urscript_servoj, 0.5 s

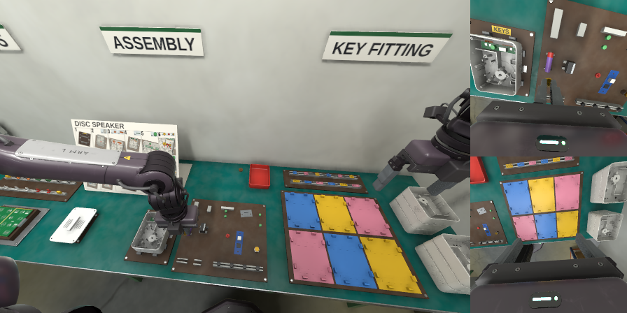R joints -10 132 16 114 -72 38 130, 413 -357 305, 0 0 -100, 0 -100 0, 110. L joints 105 50 -125 127 -65 -6 -11, 350 194 70, 0 -1 -100, 10 -99 1, 7. Torso joints 737. Base. Camera 136 8 644, 70 8 -71, 11 -99 0
servoj([-0.1815, 2.3102, 0.2798, 1.9859, -1.2545, 0.6661, 2.2745]) # right
rq_move(0) # right
servoj([1.8259, 0.8776, -2.1750, 2.2239, -1.1417, -0.1110, -0.1935]) # left
rq_move(239) # left
set_torso([0.737])
set_base([0.000, 0.000, 0.0000])

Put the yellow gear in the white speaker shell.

servoj([-0.1891, 2.3112, 0.2802, 1.9835, -1.2502, 0.6627, 2.2757]) # right
servoj([1.8553, 1.3276, -2.2195, 2.2298, -1.2307, -0.1721, -0.6949]) # left
rq_move(241) # left
set_torso([0.739])
set_base([0.000, 0.000, -0.0003])
